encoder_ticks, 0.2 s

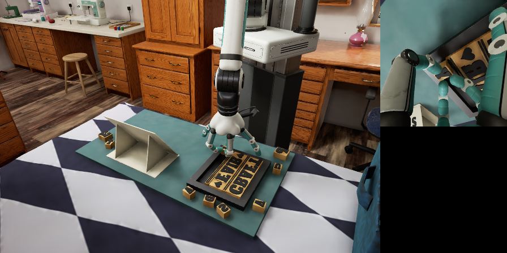R joints -43 47 110 -2 26 17, 400 311 46, -4 -5 -100, 89 45 -6, 22, tips 0 -19 133, 100 -32 139, 11 15 133, -12 15 133, -100 -32 139. Torso joints 741. Base. Camera 847 866 567, -42 -74 -52, -86 51 -4
1562,2588,3304,2027,2341,2246,22,0,-19,133,100,-32,139,11,15,133,-12,15,133,-100,-32,139,741,0,0,2048

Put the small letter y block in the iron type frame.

1563,2597,3302,2027,2333,2245,7,0,-15,130,99,-32,139,12,12,132,-12,12,132,-100,-32,139,741,0,0,2048
